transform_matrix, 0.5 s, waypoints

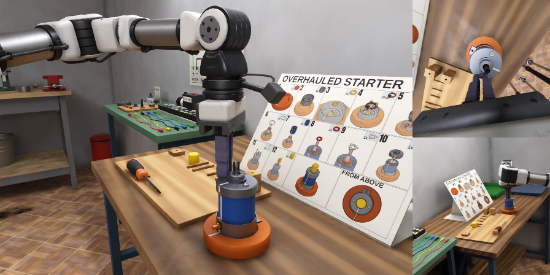R 614 -292 122, 0 0 -100, -94 -33 0, 8. Camera 241 -568 298, 74 63 -25, 64 -77 -2
matrix: 0.335 -0.942 -0.001 0.614 -0.942 -0.335 -0.004 -0.292 0.003 0.002 -1.000 0.122; gripper: 0.008

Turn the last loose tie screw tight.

matrix: -0.585 -0.811 0.002 0.620 -0.811 0.585 -0.008 -0.293 0.005 -0.006 -1.000 0.123; gripper: 0.000
